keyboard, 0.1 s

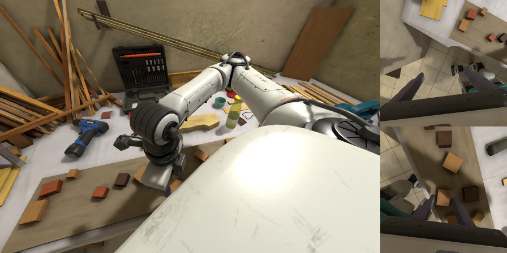R -56 405 152, 1 100 0, 26 0 97, 58. L -415 236 -144, 0 100 1, 68 0 73, 128. Base. Camera 461, 0 71 70, 100 0 0

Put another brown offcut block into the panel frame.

R> f5
